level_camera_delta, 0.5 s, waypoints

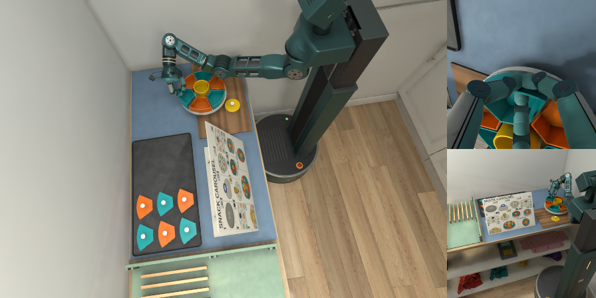R -293 1029 709, 9 93 -35, 24 32 92, 0, tips 0 -6 152, 6 4 152, -9 5 152. Base. Camera 1117, -6 93 37, 100 6 0

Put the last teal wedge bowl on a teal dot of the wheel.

R505508501502501499507t500515492i482489487m522488485 B500500500
